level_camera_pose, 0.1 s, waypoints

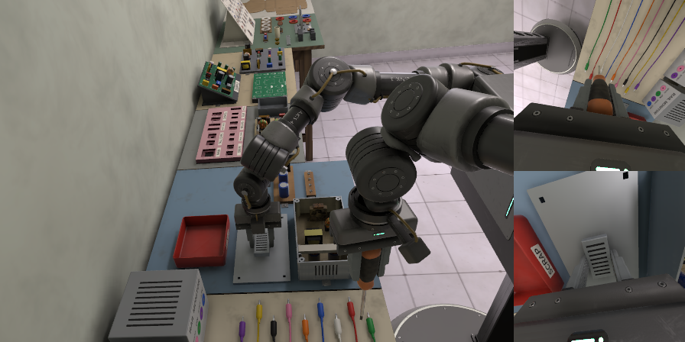R -61 759 681, 0 100 0, 100 0 -2, 39. L 124 510 386, 0 100 0, -99 0 -14, 29. Camera 782, -6 61 79, 100 10 0
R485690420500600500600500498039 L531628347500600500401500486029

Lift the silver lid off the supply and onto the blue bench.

R485690420500600500600500498030 L531627347500600500401500487000
